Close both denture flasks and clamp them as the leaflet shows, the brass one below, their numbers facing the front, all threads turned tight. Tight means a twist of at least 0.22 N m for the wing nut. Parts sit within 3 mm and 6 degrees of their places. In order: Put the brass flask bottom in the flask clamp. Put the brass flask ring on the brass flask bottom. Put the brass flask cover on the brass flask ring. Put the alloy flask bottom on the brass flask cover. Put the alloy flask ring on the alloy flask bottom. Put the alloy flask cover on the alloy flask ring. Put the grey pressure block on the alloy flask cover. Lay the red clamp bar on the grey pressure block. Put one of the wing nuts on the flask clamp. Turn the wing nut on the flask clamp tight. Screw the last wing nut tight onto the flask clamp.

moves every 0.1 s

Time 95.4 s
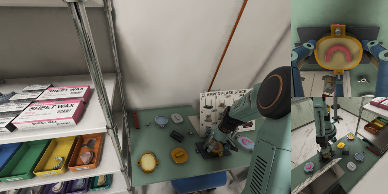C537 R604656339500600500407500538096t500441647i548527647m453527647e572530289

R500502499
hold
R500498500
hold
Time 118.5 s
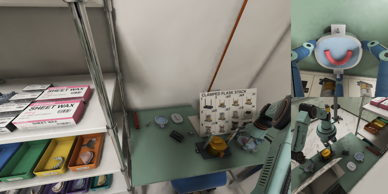C537 R659659346500600501403500523096t500441647i548527646m453527646e602551296

hold
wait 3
R500486500500506500500
R500470501500513500500
R499455501500522500500
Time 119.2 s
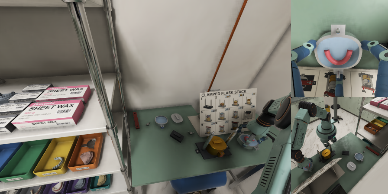C537 R658650346501600501407500536096t500441647i548527646m453526646e601549294

R497448502500530501500
R495447502500535501500
R493449502499537500500
R490451502499539500500
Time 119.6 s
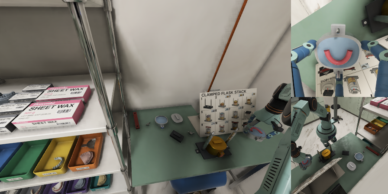C537 R657630347500600501433500574096t500441647i548527646m453526646e596541290

R487455502500539501500
R484458501500540501500
R481461499499540500500
R478463498499540500500
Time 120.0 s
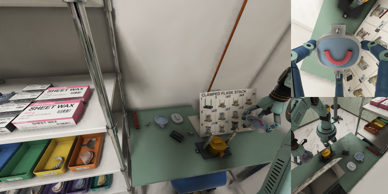C537 R648610347501600500495500600096t500441647i548527646m453526646e589534286

R476465497500541500500m533483493
R473468496500541500500
R470471495500541501500
R466475494500541501500
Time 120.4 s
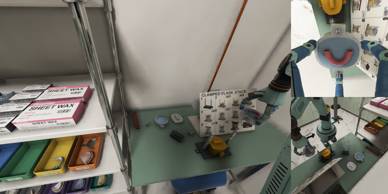C537 R636597345500600500554499584096t500441647i548527646m453527646e580527280

R464479493499540500500
R461484491499540500500
R459492489500540501500
R459504488500540501500
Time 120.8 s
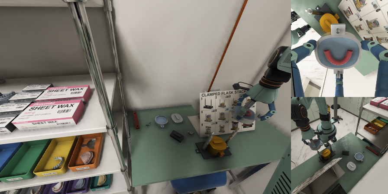C537 R621591342501600500590500544096t500441647i548527646m453527646e569520272

R462516487500539500500
R469530489500538500500
R479542491500536501500
R488552493499532501500
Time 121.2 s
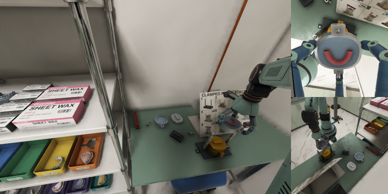C537 R607604337500600500599500488096t500441647i548527646m453527646e562517267

R495556495500527500500
R498554497500516500500
R500547498
R500538499
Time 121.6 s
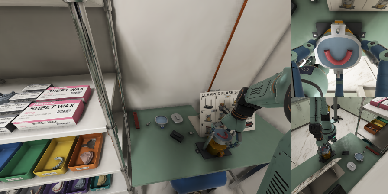C537 R606630335500600499593500463096t500441647i548527646m453527646e566520274

R500527500
R500514500
hold
R500499499
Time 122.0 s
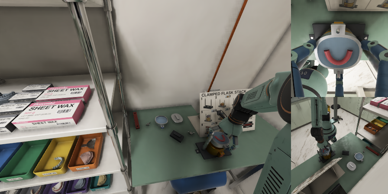C537 R606636335500600499593500463096t500441647i548527646m453527646e567522277

hold
hold
R500501499501501500500
R500503498
R500503498
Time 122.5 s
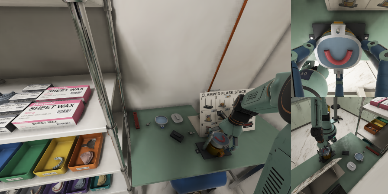C537 R606637335500600500593500463096t500441647i548527646m453527646e568522277

R500503500
R500503500
R500503500
R500504500
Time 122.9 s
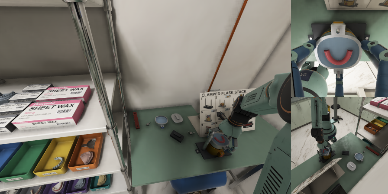C537 R606638335500600500593500463096t500441647i548527646m453527647e568522277

R500504500
R500503500
R500502500
hold
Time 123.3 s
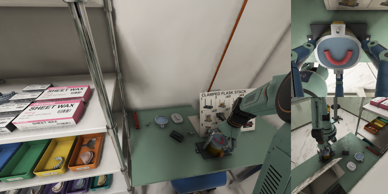C537 R606640335500600500593500463097t500441647i548527646m453527646e569522278

R500501500
hold
Ri466483493
R500502500t500516500i474487496m526487496
Rt500506500i491495500m509495500
R500501499t500499500i501500500m499500500
R500500500t500497500i503501500m497502500
Rt500496500i504502500m496503500
R499499500t500485499i514509500m484510500
R499497500t500486500i515510500m483510500
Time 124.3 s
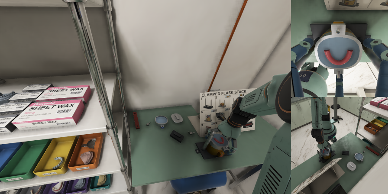C537 R606639335500600500593500463122t500429647i559533647m441534647e568522278

R496490501501500499500m488507500
R491481502504500498500t500497500i504503500
R478472504510501495500
R465466506516502493500t500501500m501500500
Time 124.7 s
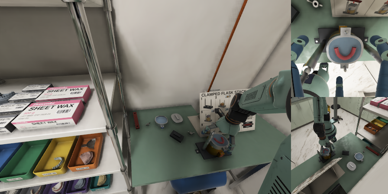C537 R601632336504600508593499462137t500423647i566538647m433538647e562518270

R455468507521502494500
R449474509522502497500
R447483513515502501500
R445492518508502505500
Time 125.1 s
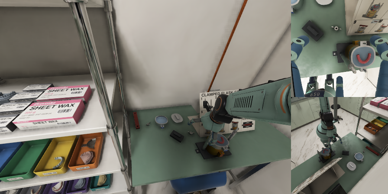C537 R577620342510593536591506459136t500424647i566538647m435538647e552512252

R446503525504502507500
R448511531503502508500
R453518535502501507500
R458521539501500506500
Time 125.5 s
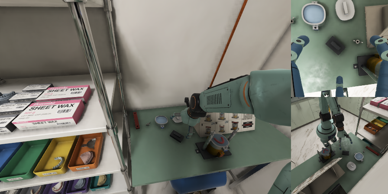C537 R555625356502592539589516457136t500424647i566538647m435538647e551514260

R462523543496500505500
R464526546491499503500
R467527548483499501500
R470527546478500500500
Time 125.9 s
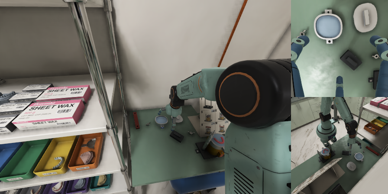C537 R540635375499598521589510455136t500424647i566538647m435538647e548525285

R475527541479500500500
R481526534484500499500
R487524523491500499500
R492521513497500500500
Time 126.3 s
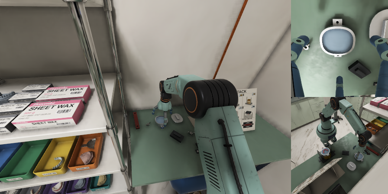C537 R532645386501600500588499453136t500424647i566538647m435538647e543545308

R497512506
hold
hold
R500500500500500500500
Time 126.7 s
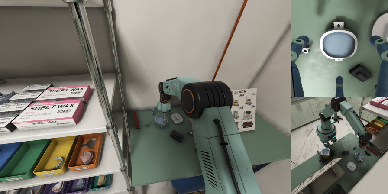C537 R532649388500600500588499453136t500424647i566538647m435538647e542548310

hold
hold
R500513500t500506500i495497500m504497500
R500526500t500512500i490494500m510494500
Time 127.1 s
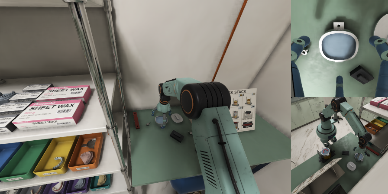C537 R532653388501600499588499453129t500428647i563536647m437536647e542549311

R500527501501500501500i490494500
R500521501t500507500i491495500m509495500
R500513500t500505500i490494500m509495500
R500509500t500504500i490494500m509494500
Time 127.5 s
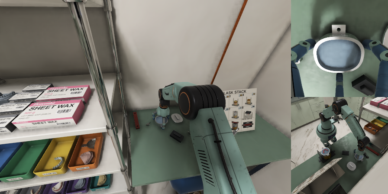C537 R531661388500600500588500453103t500438647i550529647m449529647e542553314

Rt500506500i492495500m509495500
R500501500t500507500i501501500m499501500
Rt500501500i494497500m507497500
Rt500511500i480489498m520489498
Rt500520499i468481493m532481493
Rt500524498i466481492m534480492
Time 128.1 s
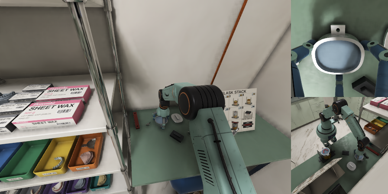C537 R532661388500600501588501453097t500441647i548527647m452527647e542553314

Rm533482492
Rm533483493
hold
Rm533482493
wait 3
R502487497
R506473493
R515458487
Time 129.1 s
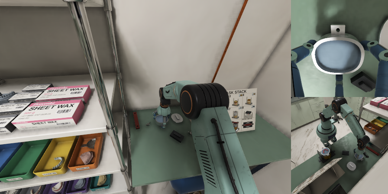C537 R533656387500600501588501453097t500441647i548527646m452527646e543549311

R523450481
R529447477499499500500
R534449476499498500500
R539453476499498500500
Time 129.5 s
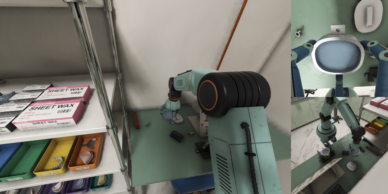C537 R545634378499600501589501455096t500441647i548527646m452527646e548535298

R544455476500498500500
R548461476500497499500
R552467476499497499500
R556476478
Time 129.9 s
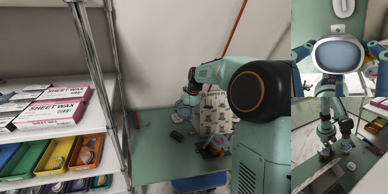C537 R566617367500600501591501458096t500441647i548527646m452527646e555525285

R559484478499498499500
R560495476499497499500
R559506473
R552517468499498500500
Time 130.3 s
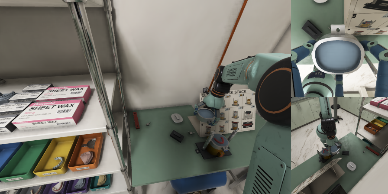C537 R591614357500600500592500461096t500441647i548527646m452527646e562522280

R543523462
R529524459500499499500
R516522461
R507519471
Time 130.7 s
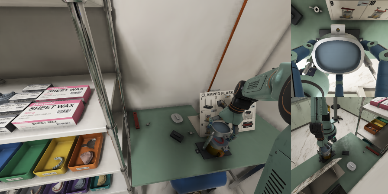C537 R604624342500600500593501463096t500441647i548527646m452527646e565520274

R502515483
R500509492
hold
hold
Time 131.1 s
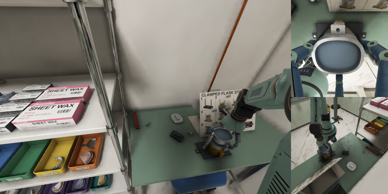C537 R606629335500600500593500463096t500441647i548527646m452527646e565520273

Ri466483493
hold
R501502501
R501504501
R501504500
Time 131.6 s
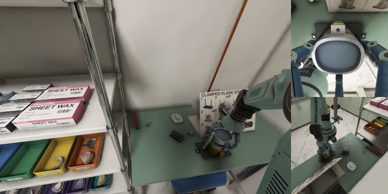C537 R606631335500600500593500463096t500441647i547527646m452527646e566520274

R500504500
R500504500
R500505500
R500505500
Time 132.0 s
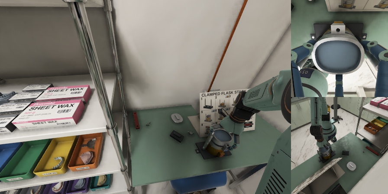C537 R606633335500600500593500463096t500441647i547527647m452527646e566521275

R500504500
R500504500
R500504500
R500504500
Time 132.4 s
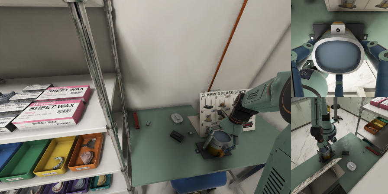C537 R606635335500600500593500463096t500441647i547527647m452527646e567521276

R500504500
R500503500
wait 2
Rt500514500i480489498m521490498
Rt500502500i496498500m504498500
R500500500t500498500i501501500m499501500
Rt500496500i503502500m497502500
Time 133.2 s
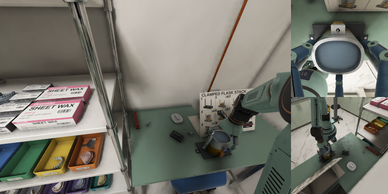C537 R606635335500600500593500463100t500439646i549528646m450528646e567521277

R500499500t500493500i507504500m494504500
R499497500500499500500t500488500i514508500m487508500
R499488502502496499500t500492500i511506500m490506500
R497477505505492497500i506503500m495504500
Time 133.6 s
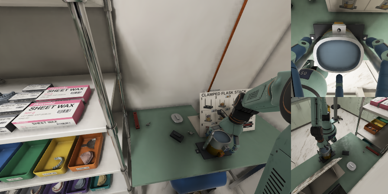C537 R606633336501600501594500465125t500428647i561535647m439534647e566521275

R491467513513487492500i501501500
R483462521520483488500t500501500
R473466527523479487500
R466474531522477487500
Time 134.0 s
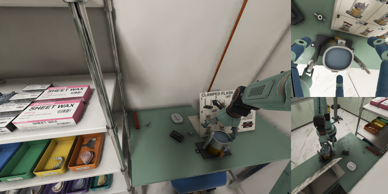C537 R601620343511596524598492484126t500429647i562536647m439536647e556514261

R460484533514474489500
R455492535506472491500
R454500536502471491500
R454508537500470491500
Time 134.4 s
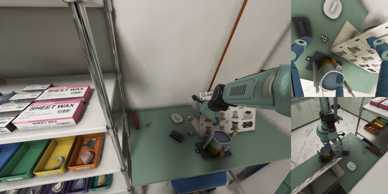C537 R580613361511588546593474526126t500429647i562536647m439536647e553514259

R457517537499469491500
R461525539499470490500
R469532541496471490500
R477537542491472491500
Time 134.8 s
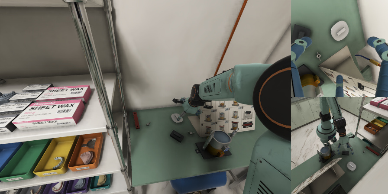C537 R563623377504589546568463564126t500429647i562536647m439536647e553520276

R487539541482475493500
R496540540474477495500
R503539536473481497500
R506537531477485499500
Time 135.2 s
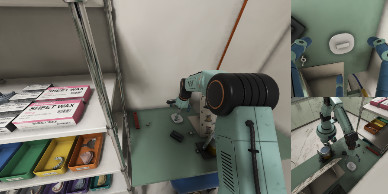C537 R560640393501599514538487592126t500429647i562536647m439536647e555541305

R506530521486489500500
R505524512493492500500
R503513506
R501504502500499500500
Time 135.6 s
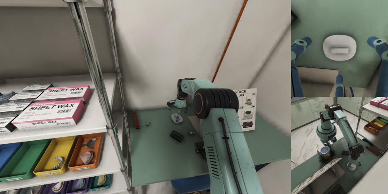C537 R562651399500600499526501597126t500429647i562536647m439536647e556558318

hold
hold
R501512501t500506500i495497500m505497500
R501524502t500512500i490494500m510494500
